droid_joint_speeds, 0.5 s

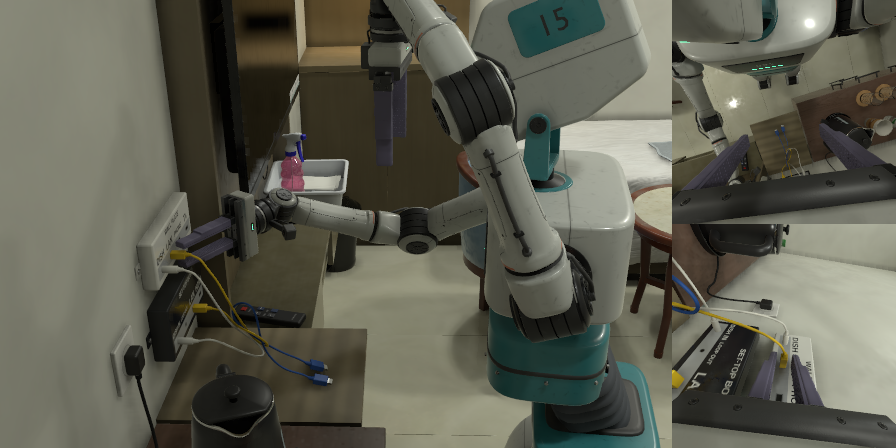R joints 54 14 -30 64 106 -47 26, 693 19 276, 43 90 0, 0 0 100, 27. L joints 160 8 -109 69 -23 110 -119, 304 29 508, 0 0 -100, 0 100 0, 128. Torso joints 335. Base. Camera 108 1191 909, 22 -88 -42, -97 -23 -4

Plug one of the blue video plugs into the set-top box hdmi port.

[-0.14, 0.18, 0.04, 0.28, 0.01, -0.02, 0.11, 0.79, 0.00, 0.00, 0.00, 0.00, 0.00, 0.00, 0.00, 0.00, 0.000, 0.000, 0.000, 0.000]
